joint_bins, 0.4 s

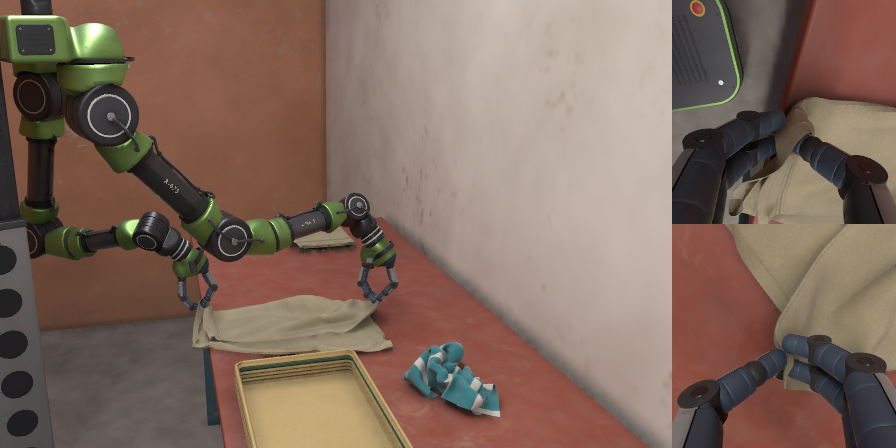R joints 1 34 63 -30 -71 -130, 714 -285 870, -1 0 -100, -67 74 0, 0, tips 0 -6 141, 12 7 144, -12 8 144. L joints -52 -18 122 -30 -63 -134, 345 -23 844, 15 -11 -98, 97 -19 17, 0, tips 0 5 142, 12 -8 145, -12 -8 145. Torso joints 634. Base. Camera -295 -1588 1539, 54 80 -28, 83 -56 0

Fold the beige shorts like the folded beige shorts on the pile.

122 124 158 129 102 120 0 128 128 128 128 128 128 128 128 128 128 128 128 128 128 128 0 128 128 128 128 128 128 128 128 128 128 128 128 128
